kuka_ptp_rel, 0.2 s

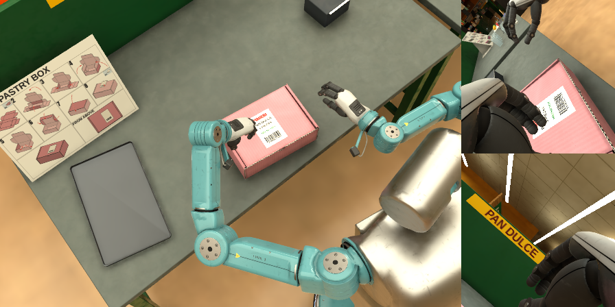R joints 75 34 -82 131 -24 -80 82, 560 -43 191, 80 19 -58, 56 13 82, 16, tips 15 31 125, 21 62 125, 5 62 126. L joints 83 47 -46 88 97 -87 -43, 569 235 179, 8 0 -100, -20 98 -2, 38, tips 16 -20 125, 21 -73 125, 4 -74 126. Torso joints 195. Base. Camera -14 500 1527, 38 -15 -91, -49 -87 -6

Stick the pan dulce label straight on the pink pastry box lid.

R: PTP_REL {A1 1.59, A2 5.19, A3 2.19, A4 2.37, A5 3.71, A6 2.70, A7 0.04}
R: GRIP(16.3)
L: PTP_REL {A1 1.58, A2 2.97, A3 1.77, A4 -3.69, A5 1.77, A6 -3.16, A7 -2.82}
